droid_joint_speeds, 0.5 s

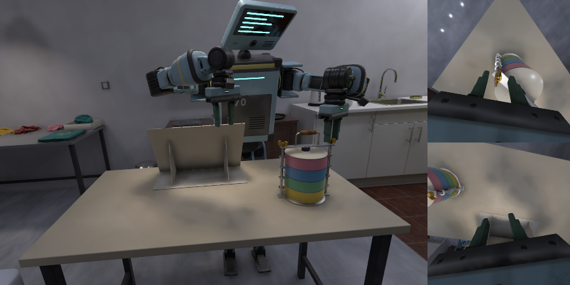R joints 105 31 -79 88 -87 103 35, 503 -163 1130, -1 1 -100, 39 -92 -1, 42. L joints 93 38 -74 90 82 -100 81, 516 221 1052, 1 -1 -100, 52 -86 1, 42. Torso joints 501. Base. Camera 1266 -240 1287, -96 4 -29, 6 100 -5

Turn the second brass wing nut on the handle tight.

[0.00, 0.00, 0.00, 0.00, 0.00, 0.00, 0.00, 0.62, 0.04, 0.01, -0.06, 0.01, 0.03, 0.04, -0.93, 1.00, 0.000, 0.000, 0.000, 0.000]
